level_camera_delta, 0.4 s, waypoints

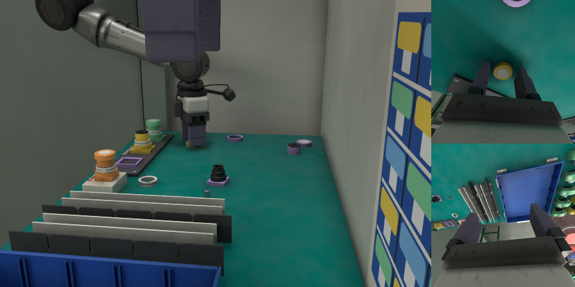R -24 22 375, 0 100 0, -16 0 -99, 94. L -56 282 993, 0 100 1, 33 1 -94, 49. Base. Camera 302, 0 29 96, 100 1 0

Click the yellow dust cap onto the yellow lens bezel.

L500506500500500500476 B500500500
